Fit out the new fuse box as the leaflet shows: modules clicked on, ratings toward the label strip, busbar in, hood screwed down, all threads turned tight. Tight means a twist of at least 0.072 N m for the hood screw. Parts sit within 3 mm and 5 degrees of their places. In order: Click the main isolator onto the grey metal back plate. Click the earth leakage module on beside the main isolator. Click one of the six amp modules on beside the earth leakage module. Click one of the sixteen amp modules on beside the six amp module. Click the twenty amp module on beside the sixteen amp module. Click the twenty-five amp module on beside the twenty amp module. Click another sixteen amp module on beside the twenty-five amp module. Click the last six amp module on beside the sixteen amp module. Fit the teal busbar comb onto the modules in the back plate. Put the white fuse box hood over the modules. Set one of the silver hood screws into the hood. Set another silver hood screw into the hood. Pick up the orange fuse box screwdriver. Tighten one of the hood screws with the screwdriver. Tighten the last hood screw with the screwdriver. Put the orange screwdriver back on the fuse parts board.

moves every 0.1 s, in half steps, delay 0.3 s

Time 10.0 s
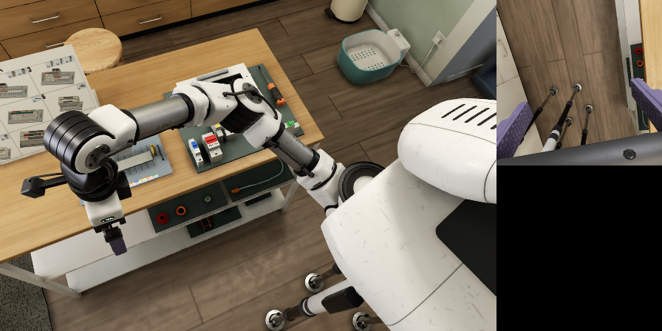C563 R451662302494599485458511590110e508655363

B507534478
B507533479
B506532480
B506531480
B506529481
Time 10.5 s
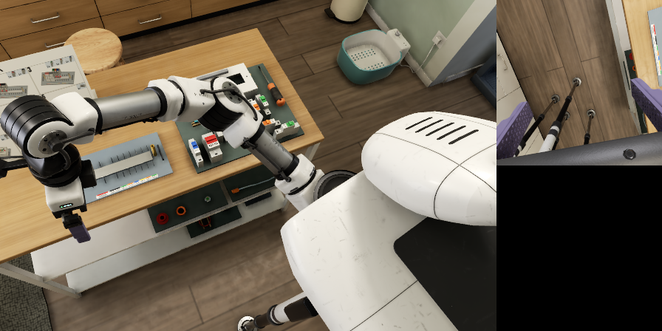C563 R436662308492599485465511593110e498655364

B506527482
B505525484
B505524485
B504523486
B504521486
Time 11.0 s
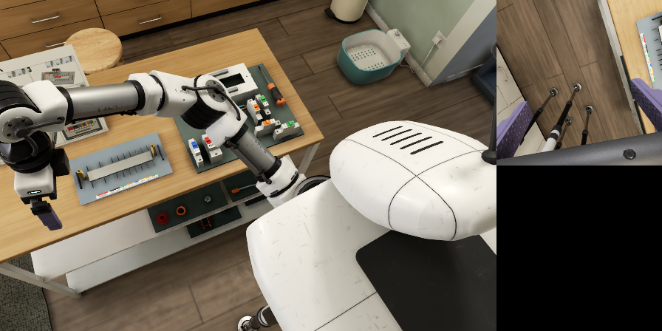C563 R424662313491599486472511595110e490655365

B504519487
B503517489
B503515490
B502514491
B502512492
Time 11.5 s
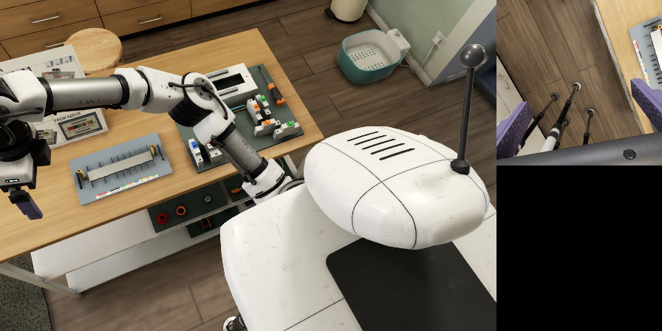C563 R416662318491599486477511597110e485655366

B502510494
B502508495
B501506496
B501505497
hold
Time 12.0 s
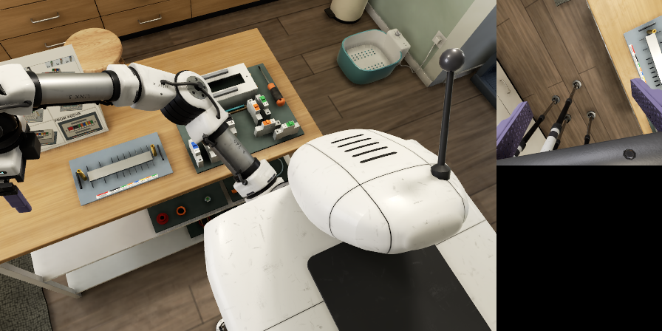C563 R411662321490599487480511597110e481655367

hold
hold
hold
hold
hold
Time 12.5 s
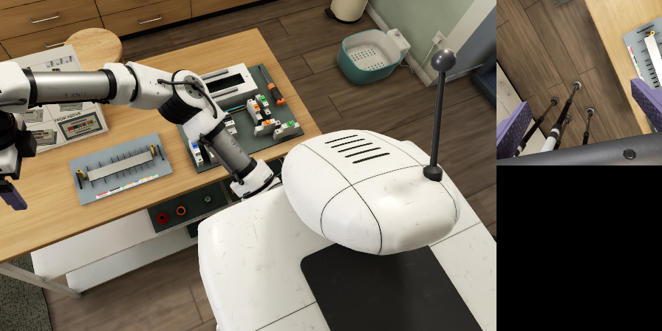C563 R410662322490599487481511598110e480655367

R514514514499500501460
R532530530500498503460
R551550550500498506460
R561562561498496507500e580540586
R568570568497496508500e599542588
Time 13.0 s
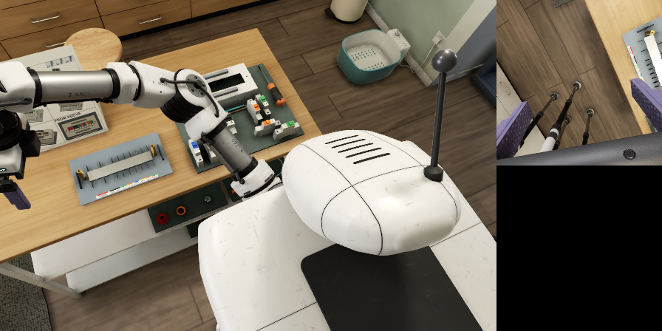C563 R411664323490599487481511597110e481656369

R569570569496496510468e605546580
R568570568497496511500e616540569
R567572566497494511500e616548560
R568572565497494511500e612568553
R568570565497494514500e605584543
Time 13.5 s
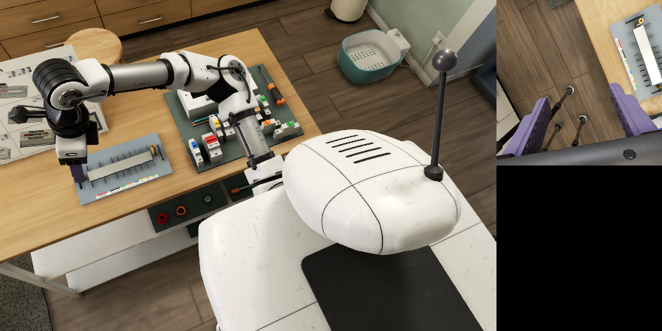C563 R428681339482597485477511597063e502666389

R567572566497494514500
R567572566497494514500
R567572566498494516500
R567570566498494516500
R568570565500494514500
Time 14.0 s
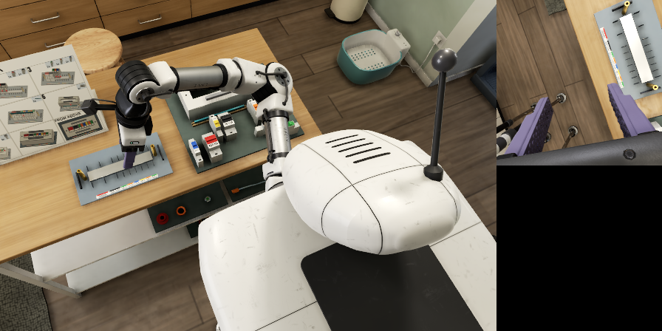C563 R445699356471594481470509595063e531684402

R568570565500494514500
R568572565498494513500e596606458
R567572566498494513500
R567572566498496513500
R568572565500496511500
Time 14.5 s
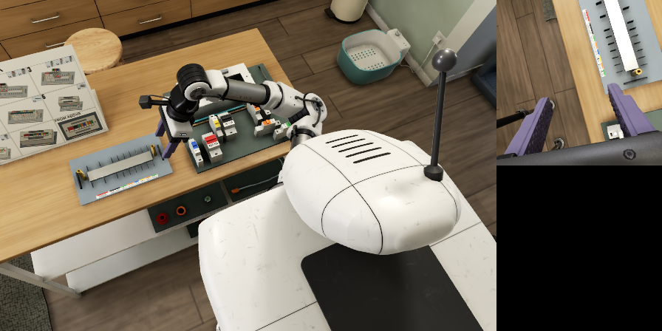C563 R463717373459589479464505593063e560711399

R568572565500496511500
R565572565501496510500
R561570561500498508500
R554566551500498506500
R538554536
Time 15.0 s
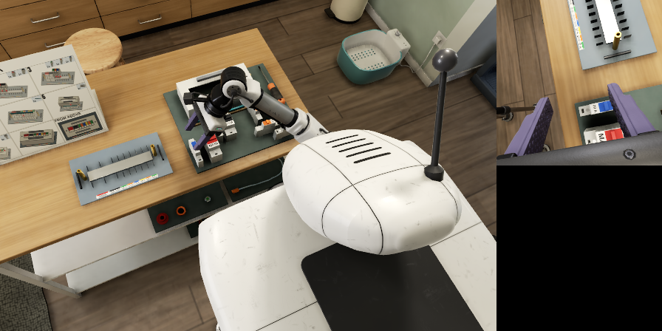C563 R480736390449583476460502592063e581735383

R521540522501500501500
R510522510
hold
hold
hold
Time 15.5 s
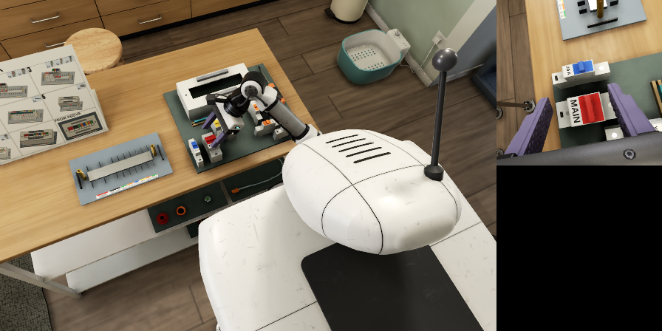C563 R490750400446581476459500591063e588746371

R503524500e495518489
R504548501
R504556501
R503546500
R500528500
hold
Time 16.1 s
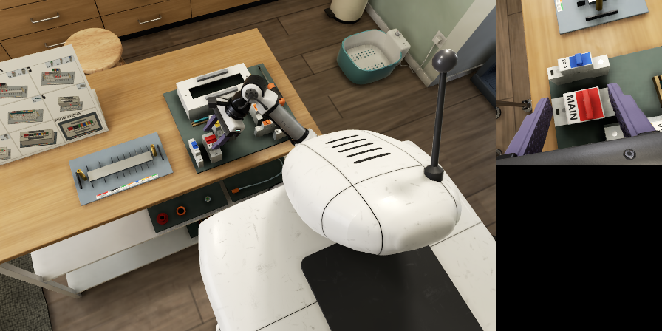C563 R491755401446581476459500591063e587750368

hold
hold
R500500500499500499460
R500500500499500499460
R500500500500500500460
hold
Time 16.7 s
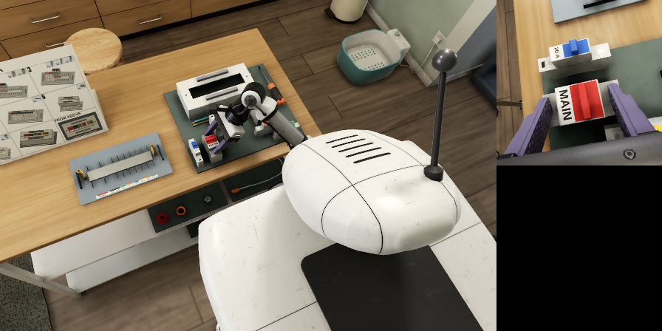C563 R491761401446581476459500591063e587753365

hold
R500500500500500500460
R500500500500500500490
R500500500500500500490
R500486500500500500490
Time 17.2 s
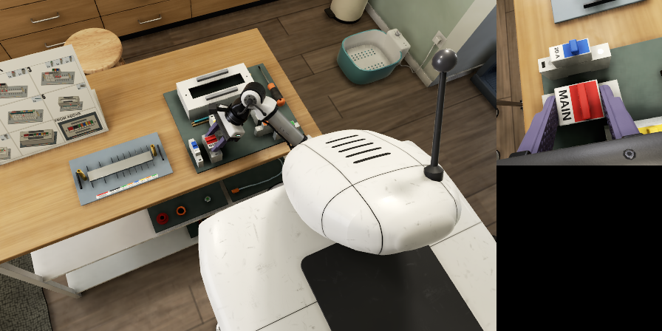C563 R491761401446581476459500591045e587752365

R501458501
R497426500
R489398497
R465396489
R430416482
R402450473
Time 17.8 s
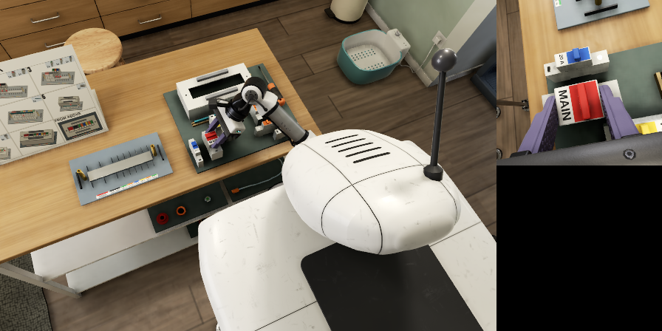C563 R491754401447581476459500591045e588748369

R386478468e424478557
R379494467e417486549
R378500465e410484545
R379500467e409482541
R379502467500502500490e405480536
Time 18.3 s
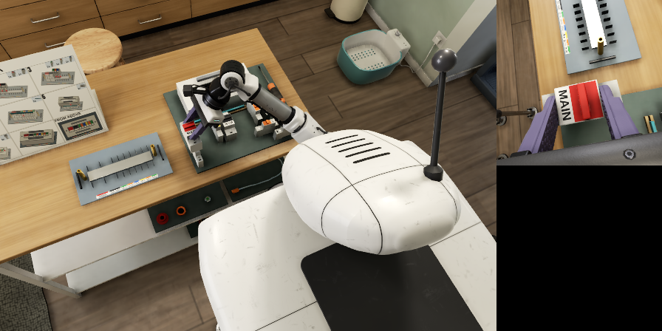C563 R473736396447581476459500591045e576736385

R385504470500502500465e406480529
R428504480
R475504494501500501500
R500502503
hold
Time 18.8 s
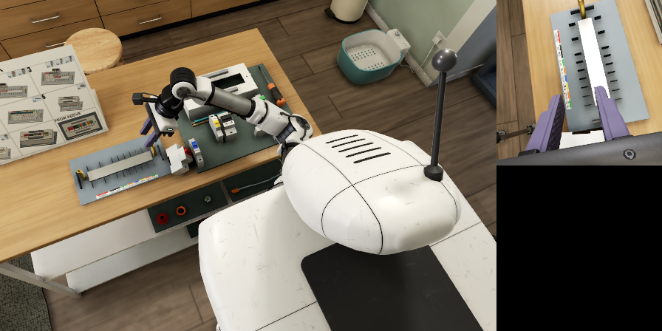C563 R441736387447581475459501591035e552730396

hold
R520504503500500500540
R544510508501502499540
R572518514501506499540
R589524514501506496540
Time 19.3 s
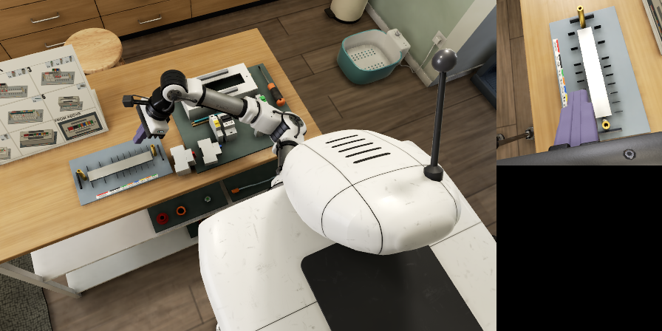C563 R438736386447581476459500591000e550730396

R600530517501508496540
R602534516501508496533
R599542516503510497500e582542441
R590550516503508497500e572544436
R570560513501506496500e555542439
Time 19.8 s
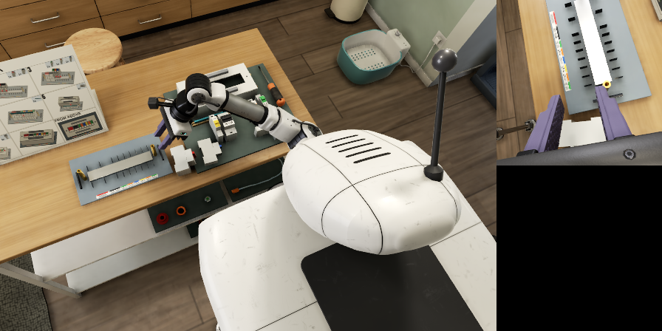C563 R456741390447582479463500593044e566735390

R549564508
R527556505500502497500
R513542502
R503522500
hold
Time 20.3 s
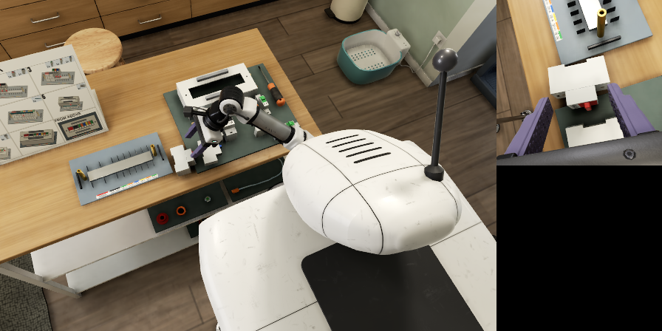C563 R477755393448584484469499595062e583746374

hold
hold
R492524497501500499500
R485546495
R482556493500500497500
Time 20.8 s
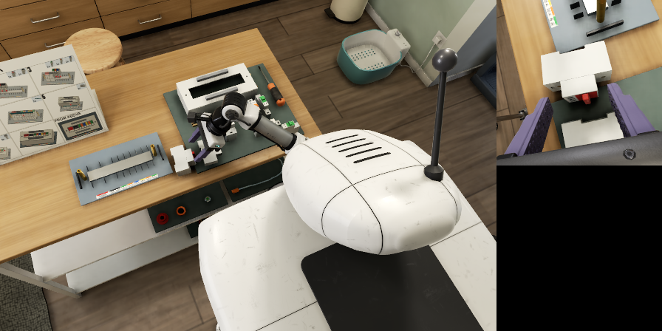C563 R478760393448584485470499595062e584749371

R487548496
R492528497
hold
hold
hold
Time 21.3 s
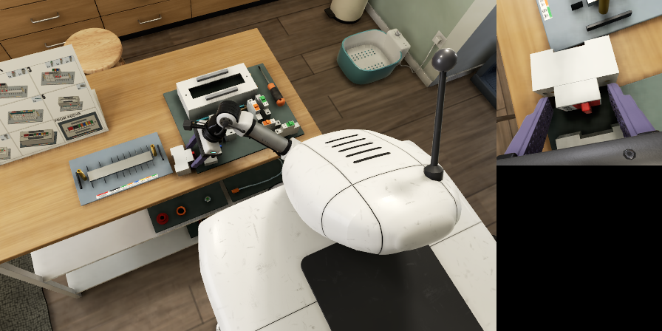C563 R475770392449585485470499595062e583752369

R500500500500500500460
R500500500500500500460
R500500500500500500460
hold
R500500500500500500460
R500500500500500500490
R501488501503500497490
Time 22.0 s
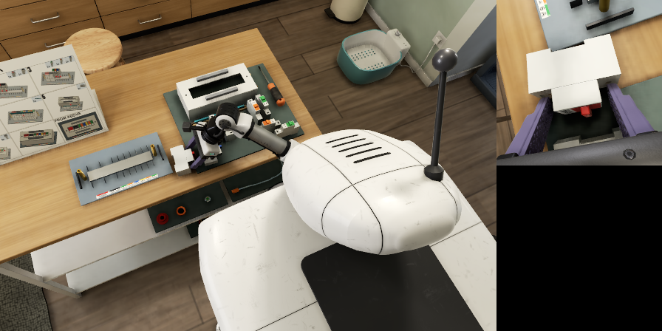C563 R475771392449585485470499595054e583753369

R503470500506500492490e491480525
R504456501510500476500
R510454504518498455500
R510458504524496438500
R503466503528496431500e405360611
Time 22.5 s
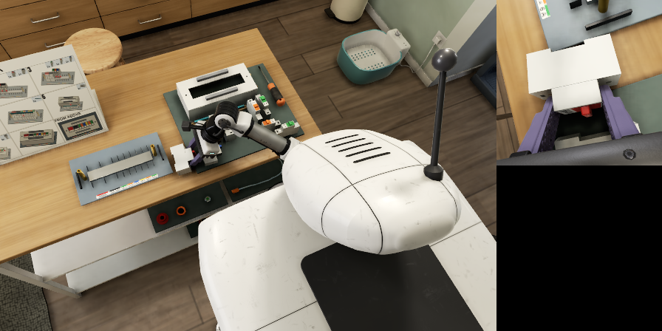C563 R475769392452587487470498595045e582751371

R492476500528496431500e384338598
R486486500528494431500e363324577
R484492498527494433500e344326548
R483496497527496433500e330350517
R480498497525498434500e323380490
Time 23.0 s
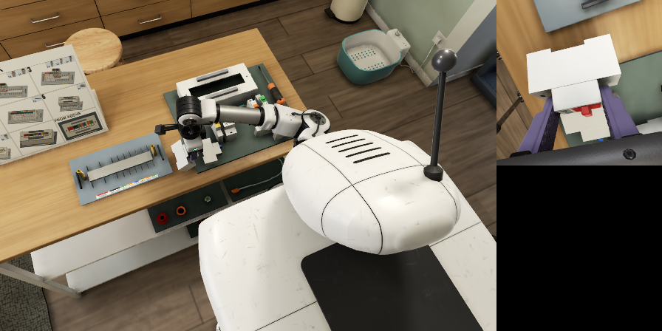C563 R476760393502600505466496594045e563719397

R476498495522498440500e327408467
R476498495516498451500e352432456
R480502494512498463500e392462460
R487504496507498479500e431486472
Re471494487
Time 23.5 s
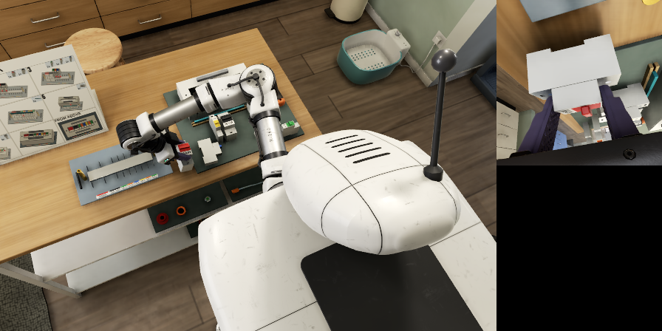C563 R471759392557578526460498592045e520684400

hold
R500498500500500500500
hold
R499504499
R499512499e490498496
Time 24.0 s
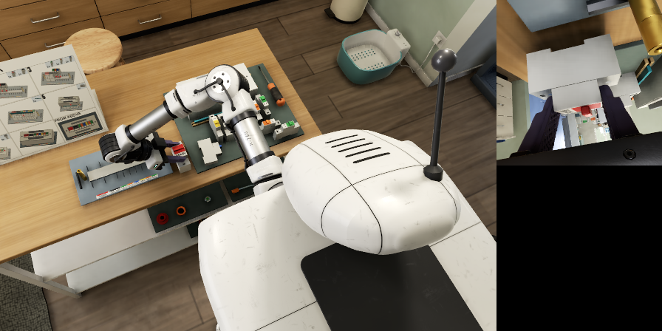C563 R468760391569565531459500591045e504679394

R500516500e487494493
R499514501e487492493
R499510501e492494494
R500504500e494498497
Re499498499
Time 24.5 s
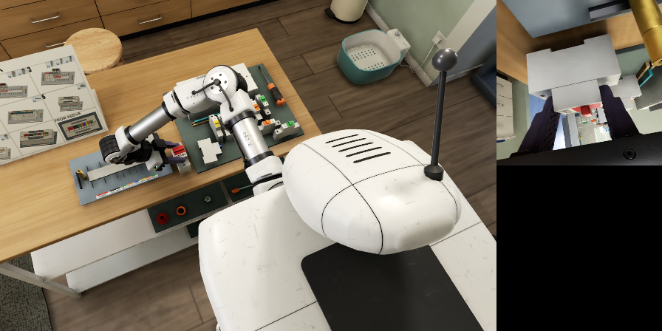C563 R468762391570565531459500591045e502678393

hold
hold
R500500500500500500517
hold
hold
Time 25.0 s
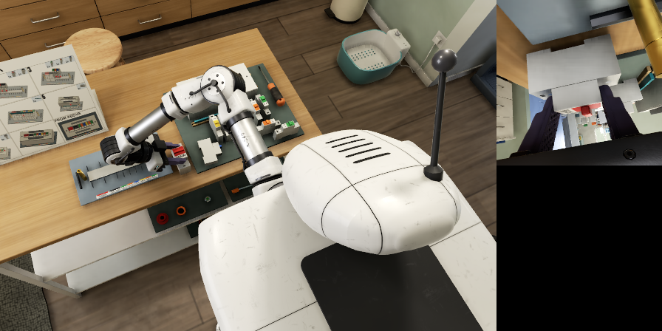C563 R468764391569565531459500591045e501678393

hold
hold
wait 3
R500492500494500511500
R500486500488500525500
R500486500479500545500
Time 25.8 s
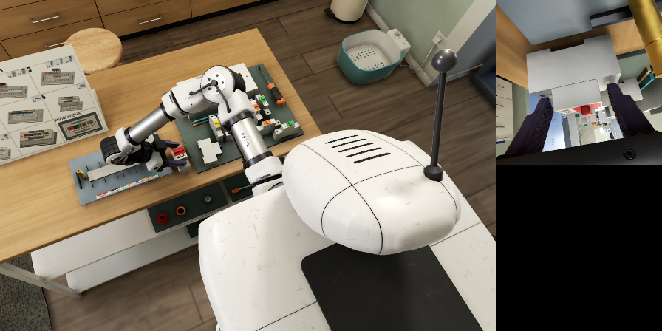C563 R468764391569565531459500591062e501678393

R499490499472500560500
R497494500468500567500
R494494500468500570500
R492498497468500570500
R493498496468500570500
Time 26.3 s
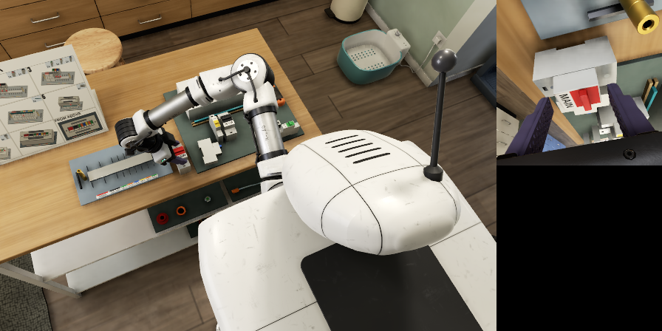C563 R468761390542589519459500591062e519671397

R493502496466500571500
R493502498466500571500
R493504498466502571500
R493504498468502570500
R494506497472500566500
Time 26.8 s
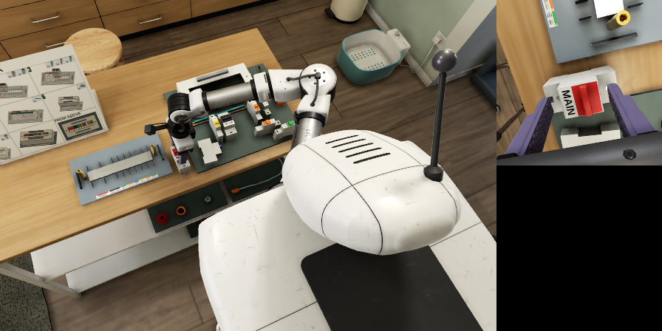C563 R466760390482598492459500591062e560680398

R496508499475500558500
R499512499481500543500
R500514500487500527500
R500510500494500511500
hold
